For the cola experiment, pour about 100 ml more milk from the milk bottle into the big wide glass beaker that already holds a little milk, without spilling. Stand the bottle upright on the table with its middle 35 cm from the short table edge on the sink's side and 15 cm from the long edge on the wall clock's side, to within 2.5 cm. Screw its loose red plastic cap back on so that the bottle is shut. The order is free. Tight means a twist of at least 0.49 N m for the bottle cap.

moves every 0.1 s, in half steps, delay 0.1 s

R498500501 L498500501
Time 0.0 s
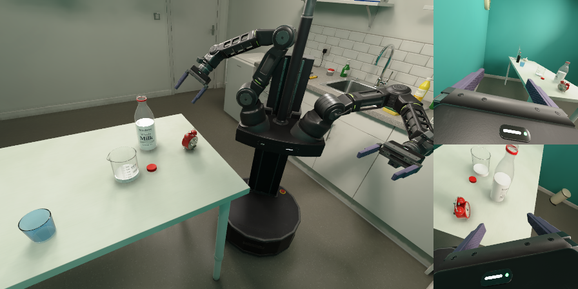C535 R461615523440573467423458547110e573537511 L634610387409507459459502591110e716590496

R498502501
R499506498504494501500
R501512497513484500500 L498498501
R501520496520474497500
R502526493527464497500
R504534492534452499500
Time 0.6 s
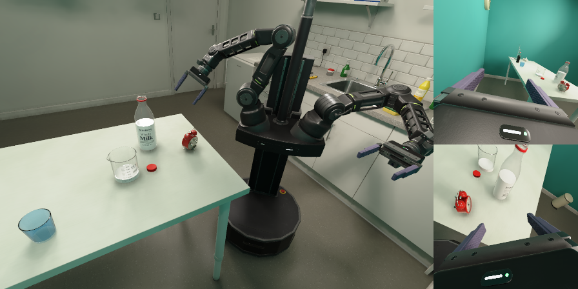C535 R462618522445577468417454530110e570535514 L634610387409507459459502591110e716590496

R504538492540440501500
R503542490545428501500
R502546489547418502500
R498546488550408504500
R495544487553396505500
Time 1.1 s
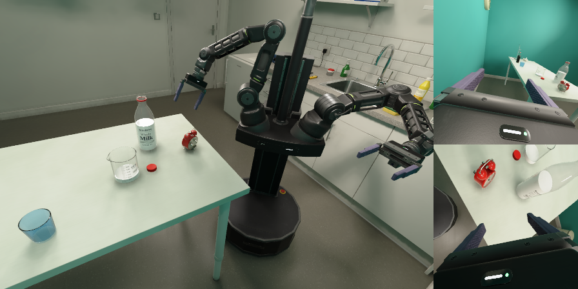C535 R463630519465589472423455454110e559532523 L634610387409507459459502591110e716590496

R488542485553386507500
R481540481552378509500
R474538475550372510500
R465534468548366510500
R459530455546360511500
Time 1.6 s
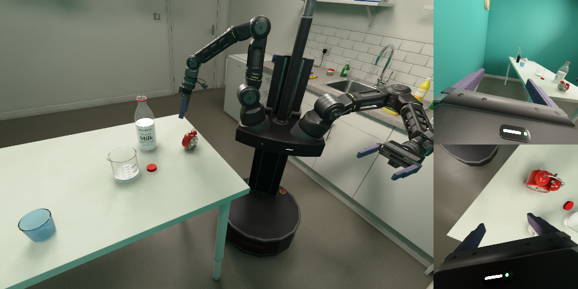C535 R458641513480597489522494403110e541531530 L634610387409507459459502591110e716590496

R455528444544358512500
R450524431543358512500
R452518417543360514500
R456514405540364516500
R461512395538368516500
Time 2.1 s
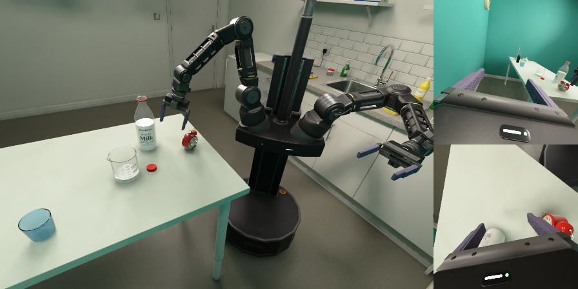C535 R446648494474596501596526504110e522534527 L634610387409507459459502591110e716590496

R467510389536374517500
R473510382534382518500
R483508385532392518500
R495502391528402518500
R503500399523414517500
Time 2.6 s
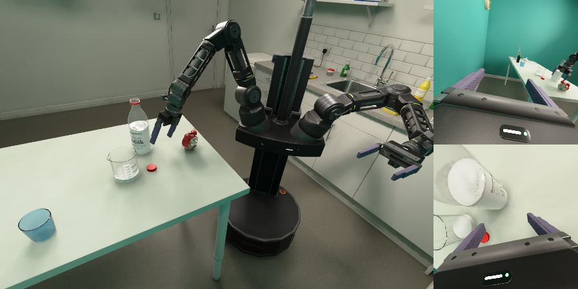C535 R439650463460591494529519594110e510539519 L634610387409507459459502591110e716590496

R507498411519426519500
R509498423516438516500
R508498440513452512500
R507500455510464509500
R505500473505478507500
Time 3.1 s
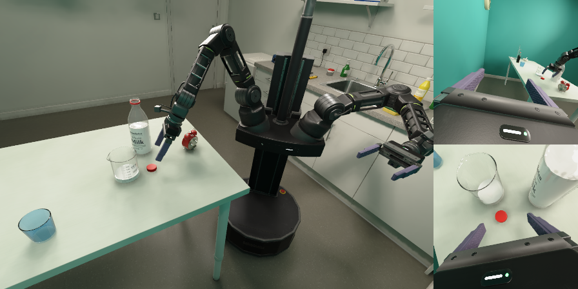C535 R441650441454587483468502595110e505542513 L634610387409507459459502591110e716590496

R503498490
hold
hold
hold
hold
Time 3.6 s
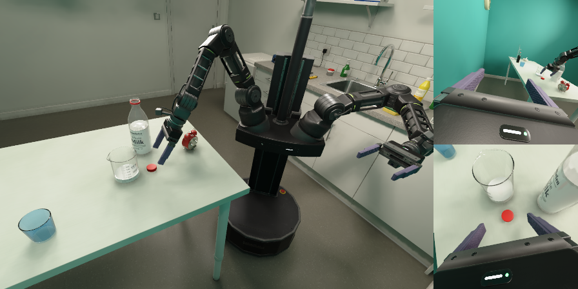C535 R442650439453586481462500593110e505542513 L634610387409507459459502591110e716590496

hold
hold
R499498503
hold
hold
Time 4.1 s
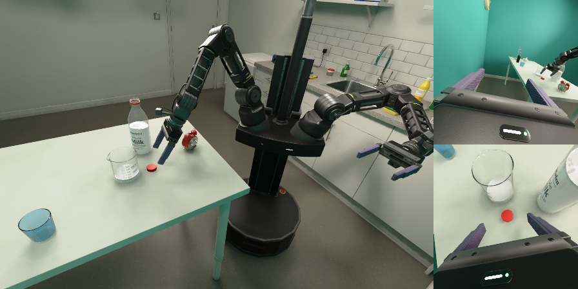C535 R442650439453586481462500593110e505542513 L634610387409507459459502591110e716590496

hold
hold
hold
hold
hold
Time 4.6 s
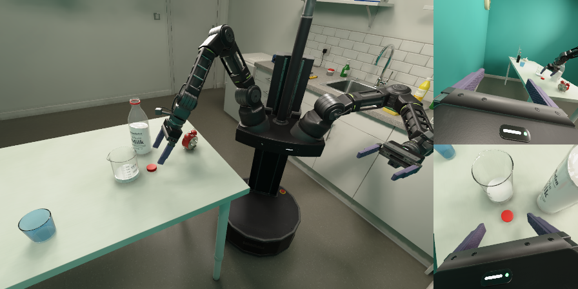C535 R442650439453586481463500593110e505542513 L634610387409507459459502591110e716590496

hold
hold
hold
hold
hold
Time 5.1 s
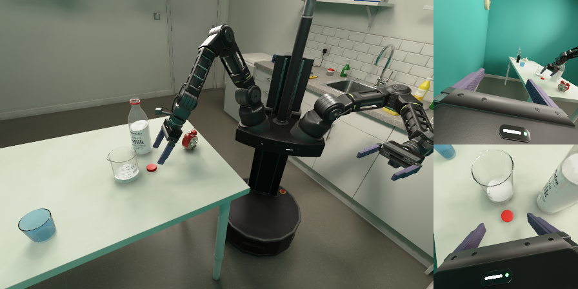C535 R442650439453586481463500593110e505542513 L634610387409507459459502591110e716590496

hold
hold
hold
hold
hold
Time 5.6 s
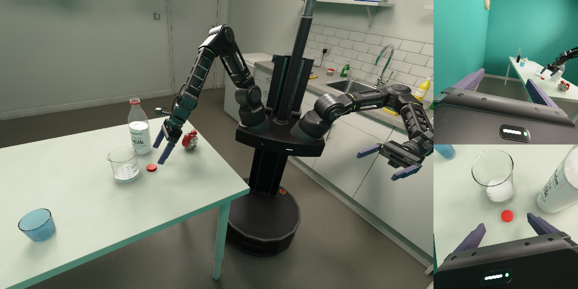C535 R442650439453586481463500593110e505542513 L634610387409507459459502591110e716590496

hold
hold
hold
R492514501500500500495
R482530498
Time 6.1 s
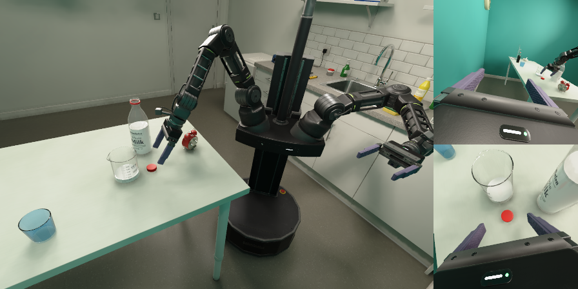C535 R442650439453586481462500593110e504542512 L634610387409507459459502591110e716590496

R475544496
R473548495
R476542493
R481534494500500500495
R483528495e486516479
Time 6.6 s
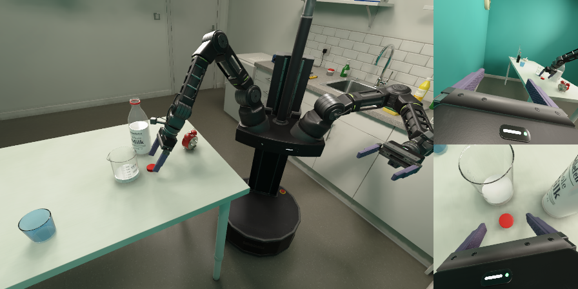C535 R435662437454587482463500593101e497549506 L634610387409507459459502591110e716590496

R486524496498500501495e491512480
R493514498
R496504501500498500495
hold
R501498502500500500495
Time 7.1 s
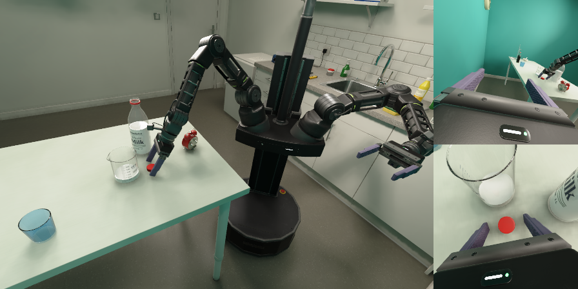C535 R433667436454587481462500592090e495551503 L634610387409507459459502591110e716590496

hold
R501498502500500500495
hold
R501498502500500500495
hold
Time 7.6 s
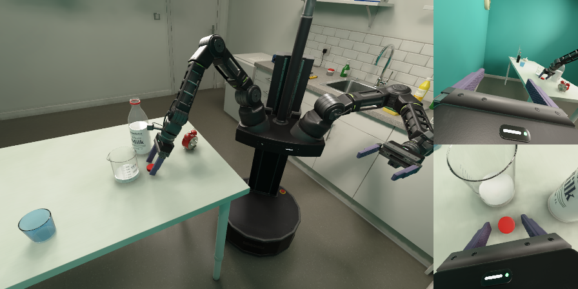C535 R433666436454587481462500592076e495550503 L634610387409507459459502591110e716590496

R501500502500500500495
hold
R500500500500500500495
hold
R501498502500500500495
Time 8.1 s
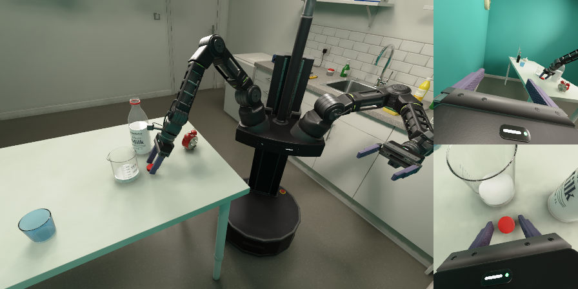C535 R433667436454587481462500593065e495551503 L634610387409507459459502591110e716590496

hold
R499498503498500501495
hold
R501500502500500500495
hold
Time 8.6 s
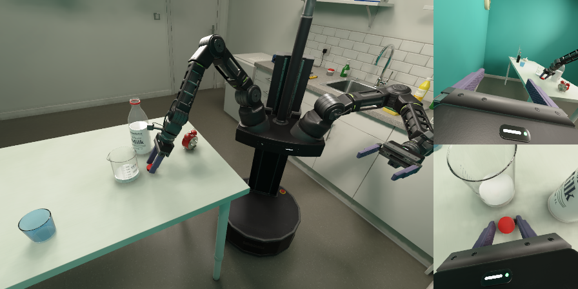C535 R433667436454587481462500592051e496550503 L634610387409507459459502591110e716590496

R500498500500500500495
hold
R501500502500500500495
R501500502
R501500502500500500495
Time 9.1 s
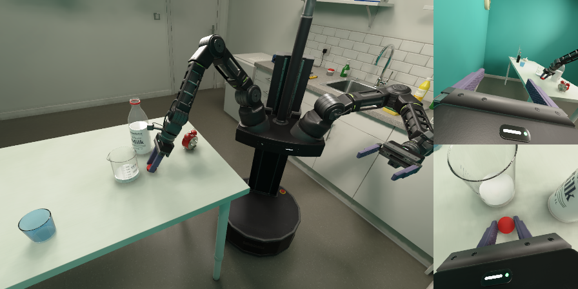C535 R433666436454587481462500592042e495550503 L634610387409507459459502591110e716590496

hold
hold
hold
R501482502
R501464502
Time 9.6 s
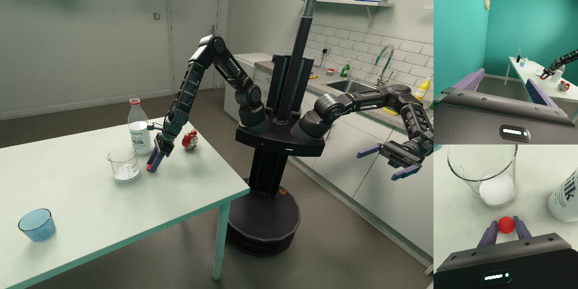C535 R433666436454587481462500592042e496550504 L634610387409507459459502591110e716590496

R504446501500498500500
R510442499500492500500
R527458493500482500500
R540480486500472500500
R549494483500466500500
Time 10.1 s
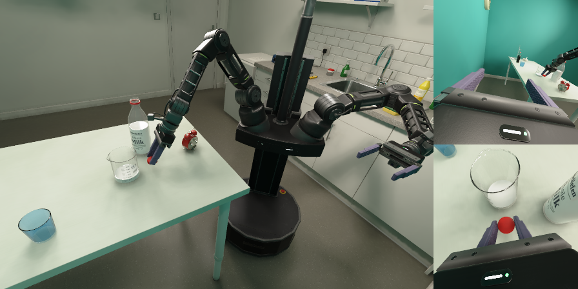C535 R437654435455586477453500588042e502544510 L634610387409507459459502591110e716590496

R552498484499462498500
R554500485499462498500
R553500483500462500500
R555500483500462500500
R556500484499464498500
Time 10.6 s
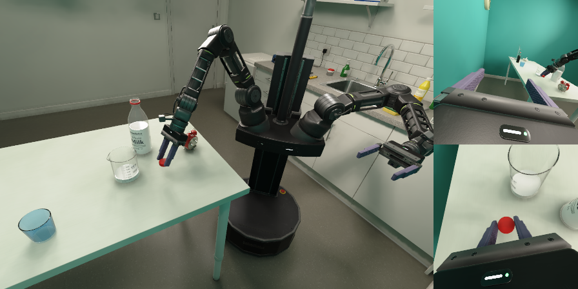C535 R452654430466587463425499567042e505542514 L634610387409507459459502591110e716590496

R556500484499464498500
R552500484500464500500
R540500488500470500505
R530502494499478498500
R526502495499484498500e484510516
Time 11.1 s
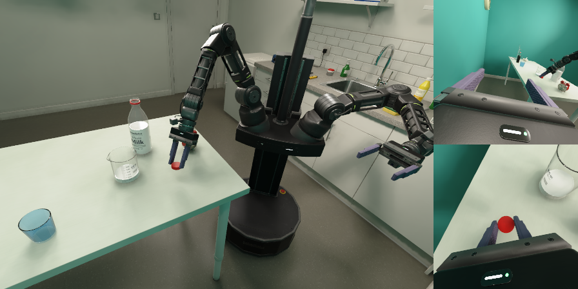C535 R465654426479587454409500541042e506541516 L634610387409507459459502591110e716590496

R524502496500484500500e476514523
R523500494500482500500e471518527
R536500489499476498500e460528536
R545498488500470500500e450540543
R539500490498472501500e450542539
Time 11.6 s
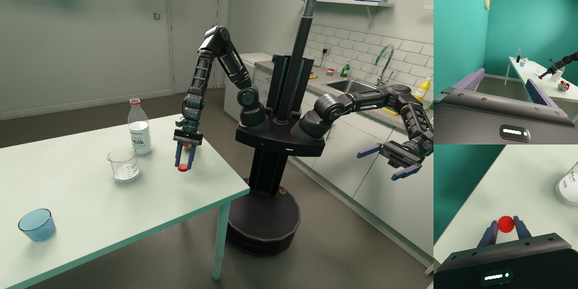C535 R473655424489587452403500523042e497547525 L634610387409507459459502591110e716590496

R531506491497476499500e454542527
R523518494499484498500e460540514
R513526495500492500500e466536506
R506534498500496500500e470532500
R503540501e473530495
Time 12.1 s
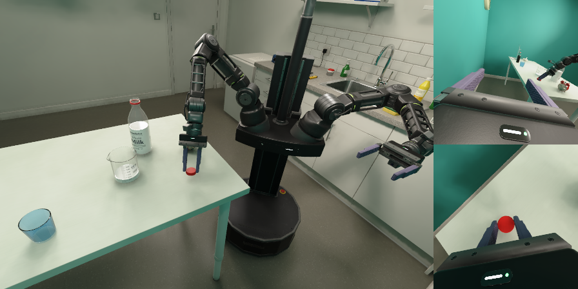C535 R480659422496587450400500507042e486557528 L634610387409507459459502591110e716590496

R501536502e480522492
R501528502500500500522e490512489
R501516502e497504491
Re499502496
hold
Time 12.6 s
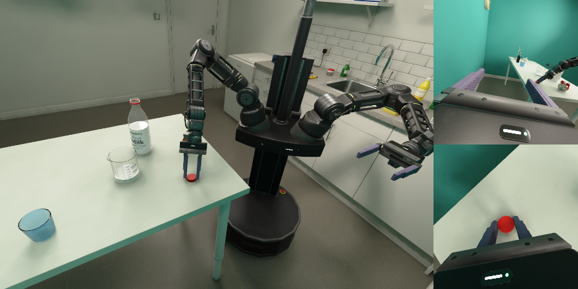C535 R480666422497587450400500506046e483561526 L634610387409507459459502591110e716590496

hold
hold
hold
hold
R501474504 L501498502500500500460
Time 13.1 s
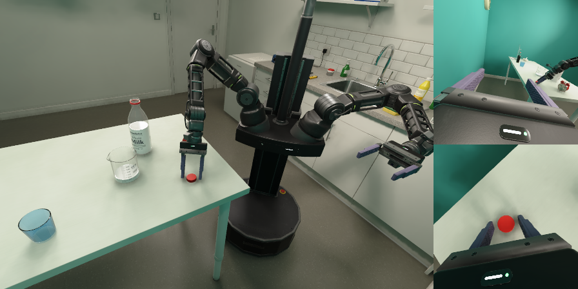C535 R480667422497587450400500507064e483561526 L634610387409507459459502591110e716590496

R499448504500502500500 L501498502500500500460
R490434497503508497500 L501498502500500500460
R480428486506516492500e498506511 L498500501499500498460
R472426476509520488500e485518501 L486500503501500496461
R469430473509522488500e488512483 L472498506503498490500
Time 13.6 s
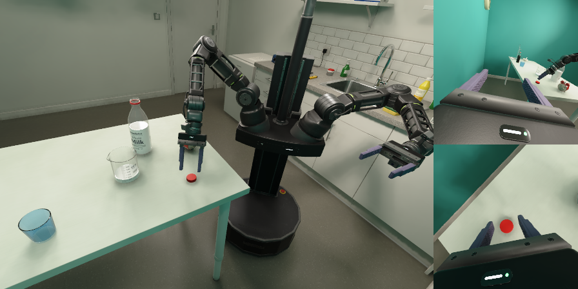C535 R477651420496588453401504515064e485559530 L633610387409508459459502591084e715589495

R474440473507520489500 L460498506505496483500
R480454479507522489500 L450498507505496479500
R488474491502550476500 L446498509505498477500
R497490499497582463500 L446498510507498476500
R501498502495596457500 L446498510507496478500
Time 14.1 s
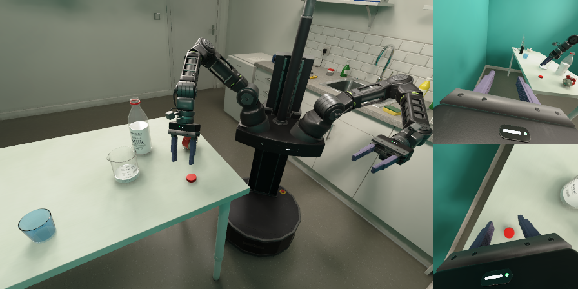C535 R472639415497591459415519548064e487557524 L621610388413525458457505590058e709572494

R501500502495600457500 L446498509505496479500
R498500501497600456500 L448498508505496477500
R501498502497598455500 L448498510505496477500
R501498502495598455500 L446498510505496479500
R501498502495600457500 L446500510507498478500
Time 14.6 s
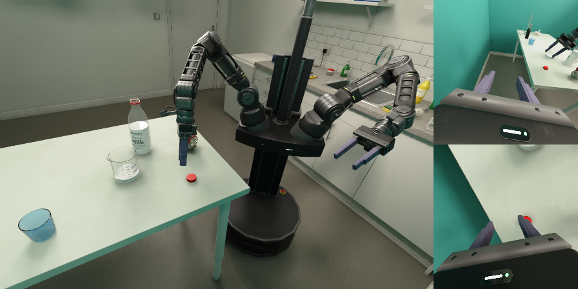C535 R472639415497591459501541591064e495549520 L606610390422546456455509589058e694553492

R501498502497600455500 L447502512507498478500
R501498502497598455500 L447504512506498481500
R501498502497598455500 L446508515506500481500
R501498502497600455500 L448512514506500481500
R501500502497600456500 L448514516507500483500
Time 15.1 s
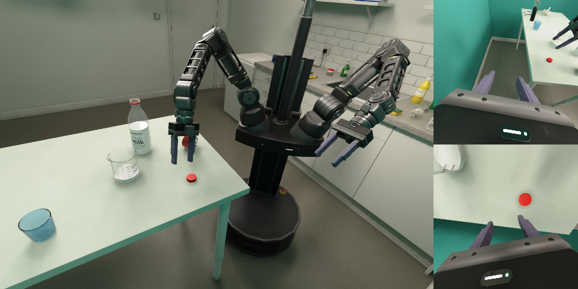C535 R472639415497591459587523545064e500545517 L591612393434563459456512589058e677540488

R503498501495600457500 L448514516507500483500
R503498501495598455500 L449518518507500483500
R501498502497598455500 L447522519507500485500
R501498502497600455500 L445524519508502487500
R503498501495600455500 L446526521510502486500
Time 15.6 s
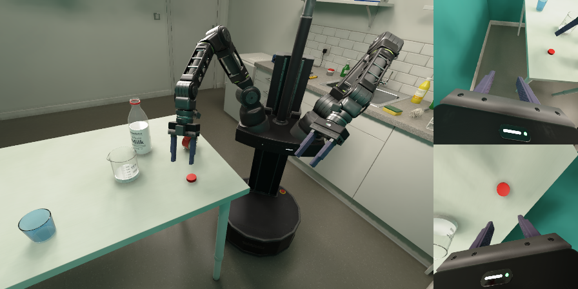C535 R472639415497591459587482454064e503543515 L576618397445576464458512590058e663535481

R503498501495598455500 L449528522510502486500
R501498502497600455500 L447530523508504487500
R501498502497600455500 L447534523508504487500
R503498503497600455500e500500500 L447532523508504487500
R503498503497598456500 L449532524508502487500e429500480
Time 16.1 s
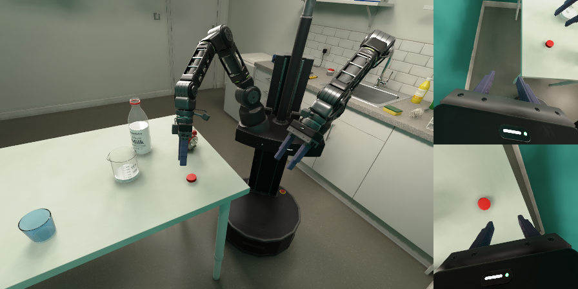C535 R472639415497591459501459409064e504542514 L560627403455585473463509592058e647534472

R501498502495598457500 L450530522509502488500
R503498501495600455500 L460524518507502491500
R503498501495594457500 L471518514506502492500
R503498501498558475500 L486508509
R501498502499520492500 L497502503
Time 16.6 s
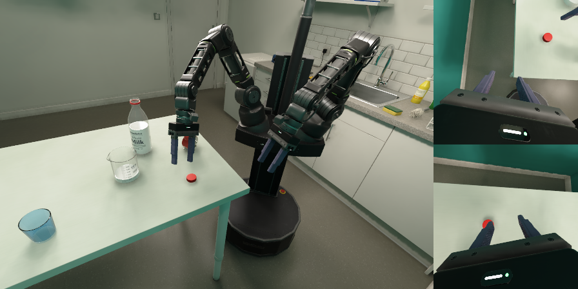C535 R472639415497591459418474449064e505542513 L549634407464591480465507594058e633535469

R503496501
hold
hold
hold
R504498501 L504496501
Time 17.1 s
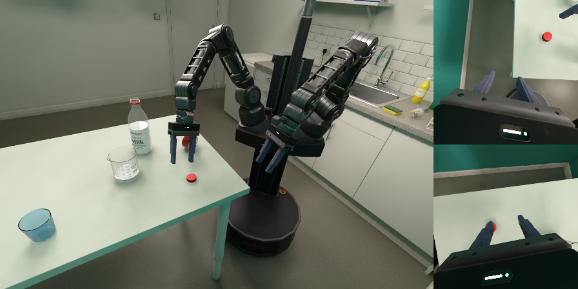C535 R472639415497591459416475451064e505542513 L549634407463591480465507594058e633535469

L505496502
R504498501
hold
hold
R501486527497510499500 L485502505502504499500
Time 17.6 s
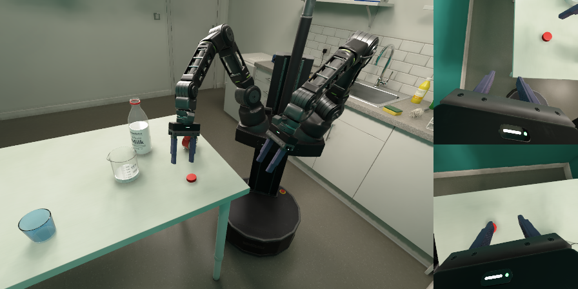C535 R472639415497591459416475451064e505542513 L549633408463591480465507594058e634535469

R498474556495518498500 L465508510502508499500
R498466579493524498500 L448512516502512499500
R498462590492530496500 L435516519501514497500
R497460592494532496500 L421518522501516497500
R495460593494532496540 L412520522502518499500
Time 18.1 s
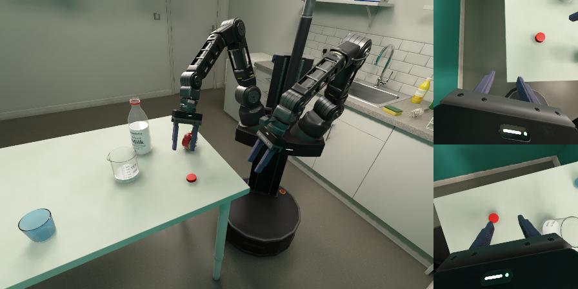C535 R471632433490589455408475472064e526533526 L536637411464592485475505597058e621539465

R495462593492532496540 L411522523502520499500
R495464593492530494540 L411522523504520499500
R490468591490528495540 L409520524504518499500
R481474583490528495540 L411520523502518499500
R472484578488528496534 L411520525502520499500
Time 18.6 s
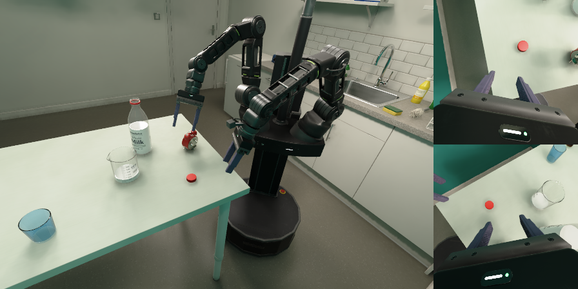C535 R468622457479585451403477502080e547533537 L510643417464593495492502600058e601551459

R464492572485526495500 L414520522502518499500
R455500565482522496500 L424518518502516499500
R445506560480522497500 L434516517502514499500
R436516554478520497500 L450512514502510499500
R430520548476518498500 L465506510501508502500
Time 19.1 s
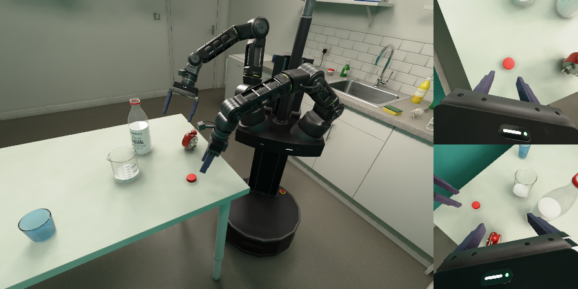C535 R455622475471577443405484527110e544534543 L489649422467594503508500600058e585568457

R424526544474518499500e429508508 L483502506
R421530541472518499500
R420532539474516499500 L503498501500500500500
R426530537476516498500 L503496501
R441522531481512500500
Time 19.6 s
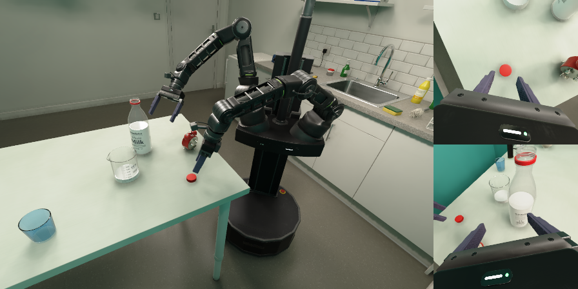C535 R433631486463562431410496544110e522537540 L486650423466594504511500599058e584571457

R459512523485510501500
R481504511
R497500503
hold
hold
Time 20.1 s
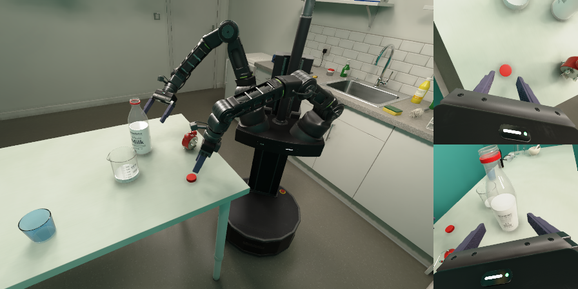C535 R425634490459556428413500549110e515538534 L486650423466594504511500599058e584570457

R496504489499500503500 L496514501
R488510477 L488532502
R481518464496500501500 L482546502
R478522457494500502500 L480552505500500500495
R476522457495500504500 L482546504
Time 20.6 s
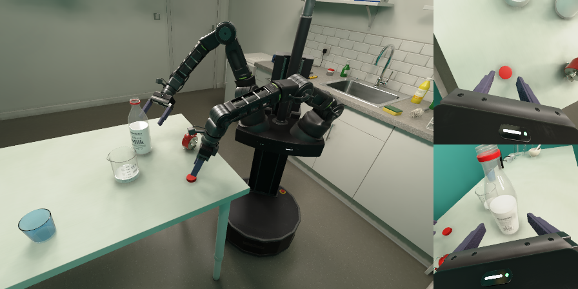C535 R422637484459554427413500549110e508540524 L482657423467594504511500599058e579578457

R478518461493500505500 L488536502
R480516462491500505500 L491530503
R482516462491502505495 L492526503501500502495
R480516462491502505500 L497516503
R480516462491500505500 L501504502498500501495
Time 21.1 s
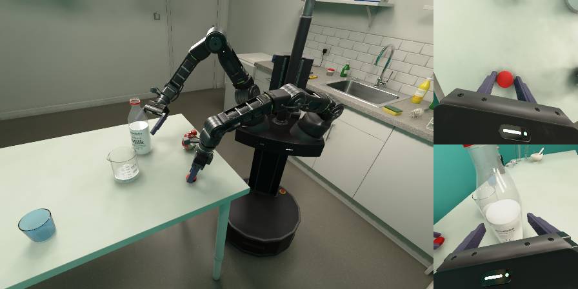C535 R415643472457548423413500549110e498547511 L479667423466594504511499599048e577585456

R484514467493500505500 L503498501
R487510475495500504495 L503498501500500500495
R495502485497500503500
R499498496499500503495 L503498501500500500495
hold
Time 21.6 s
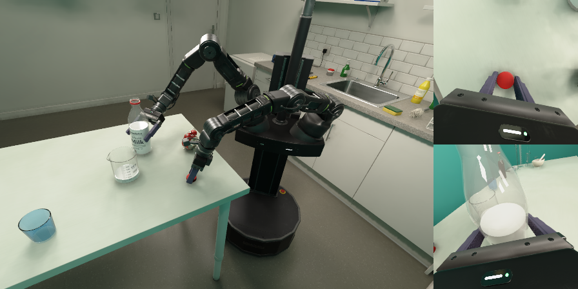C535 R411646465455542421413500549096e494551506 L479667423466594504511500599043e576585457

R503498501500500500495
hold
R504498501500500500495
hold
R504498501500500500495
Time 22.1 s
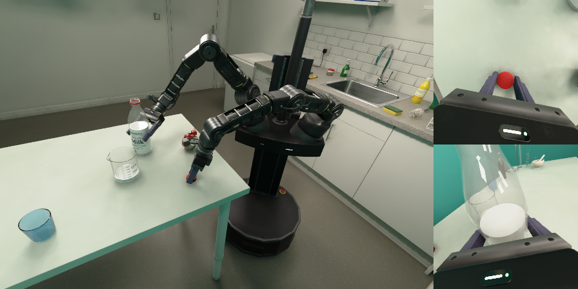C535 R411646466455542421413500549088e494551506 L478667423467594504511500599043e576585457

hold
R503498501500500500495
hold
R503498501500500500495
R503494501500500500505 L505494502
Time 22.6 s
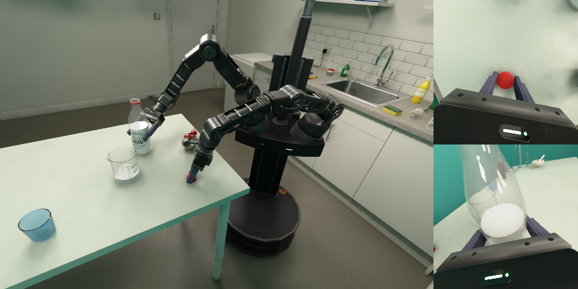C535 R411646466455542421413500549084e494551506 L479667423466594504511500599043e576585457

R503482501500500500505 L509482501
R502466499500500500505 L513466500
R499446498499500503505 L523444498501498502500
R497440499500500506500 L531426498499498504500
R483452489502498512505 L533412492498494511500
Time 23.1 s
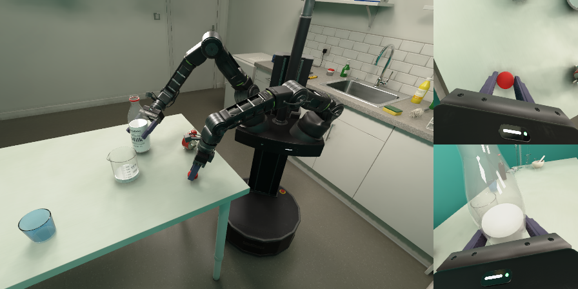C535 R411639465455543421413499549082e499546511 L482658423465594503510500600043e582574457

R469470477507494519500 L535406485498488518500
R454486465511492526500 L536402481498484524500
R445492460513492531500 L535400479497482529500e585420502
R445494458512492534500 L535400479498480530500
R445494460512492534500 L536402477498480530500
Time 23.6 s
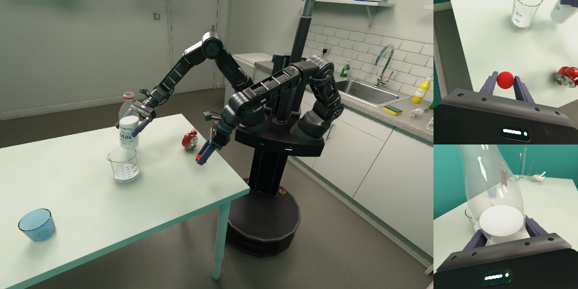C535 R399635456451539422413476542081e494552503 L490632418446584495496504600043e603550458

R444494461513492531500 L537400478496482531500
R445494458513492531500 L537402478497482529500
R445492458514492533500e475548458 L533408480497482527500
R443494459514492533500e475552458 L529420481498484524500
R443494459512492534500e473554467 L523440486498490518500
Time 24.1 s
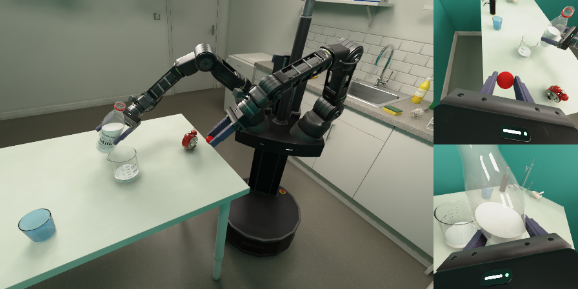C535 R383635444447533422421446530082e487564493 L499607412427566481477503597043e623539464

R445494460512494534500e472554476 L516458492498494511500
R448492461514494533500 L509476497498496507500
R451490464513494531500
R460492470509494526500
R469494479507496521500
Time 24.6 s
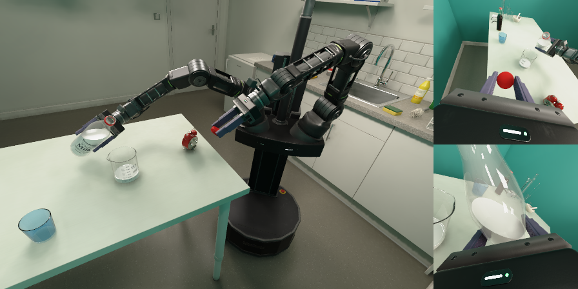C535 R368635433444526421439423517082e481578488 L502599410423560477473502596043e627538465

R484492491504498511500
R497490499
hold
hold
hold
